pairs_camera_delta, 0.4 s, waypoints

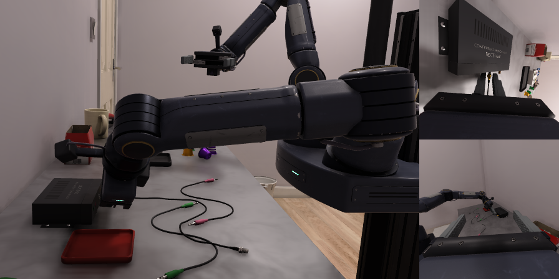R -13 -214 1065, -27 23 -93, -96 -11 25, 110. L -180 99 693, -39 52 76, -5 -84 55, 14. Camera 1058, 6 -98 -18

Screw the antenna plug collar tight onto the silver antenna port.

R: position x=+0 y=+0 z=+0 rotation rx=-0.1 ry=+0.0 rz=+0.1 | L: position x=+1 y=+2 z=+0 rotation rx=+8.3 ry=+0.2 rz=+1.3
